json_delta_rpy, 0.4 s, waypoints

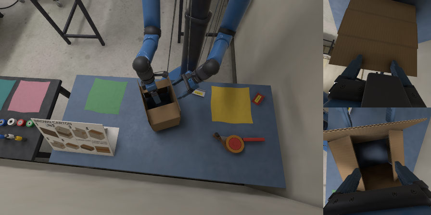R 528 -17 275, 10 25 -96, 74 63 24, 94. L 458 81 267, 50 -58 -64, 76 65 0, 81. Base. Camera 833 208 1067, -29 -19 -94, -41 91 -6

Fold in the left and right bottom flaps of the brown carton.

{"right": {"position": {"x": 1.9, "y": 0.1, "z": -11.7}}, "left": {"position": {"x": 0.2, "y": -0.2, "z": 0.0}}, "base": {"forward": 0.0, "left": -0.1, "turn_left": 0.0}}
